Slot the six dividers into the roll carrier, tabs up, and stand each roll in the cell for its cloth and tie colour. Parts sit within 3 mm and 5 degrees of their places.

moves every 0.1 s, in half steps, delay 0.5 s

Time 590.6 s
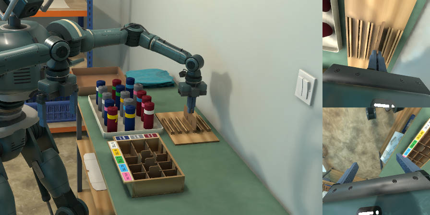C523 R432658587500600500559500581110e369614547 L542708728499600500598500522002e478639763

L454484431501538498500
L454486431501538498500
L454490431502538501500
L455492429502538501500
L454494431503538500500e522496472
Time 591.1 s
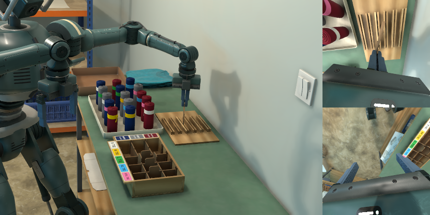C523 R432658587500600500559500581110e369614547 L533697713500600503599500487002e478637763

L454496431501538498500e523494470
L454496431501538498500e522496466
L454498431500538500500e524498460
L455496429500538500500
L454498428501538498500
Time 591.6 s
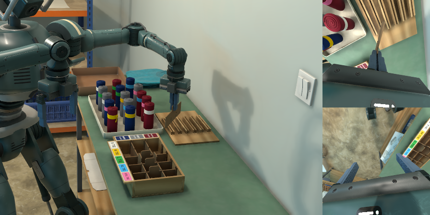C523 R432658587500600500559500581110e369614547 L521694694502600504589500454002e482637757

L454500428501538498500
L455500429501538498500
L454500431501538498500
L454502431500538497500
L456504432498536499500e517498438
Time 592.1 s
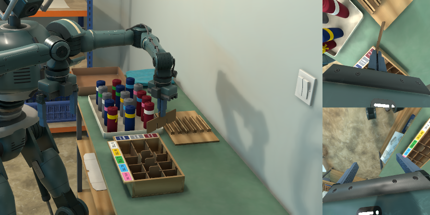C523 R432658587500600500559500581110e369614547 L509694676504600504567500426002e489636746

L460506439500534500500e514494441
L474510459500522500500
L487514481500510500500
L495514496
L500510500
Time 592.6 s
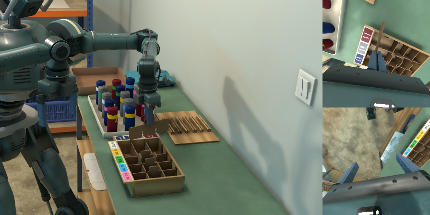C523 R432658587500600500559500581110e369614547 L497694657507600503538500407002e495637731

hold
hold
hold
L501508498
L501518498
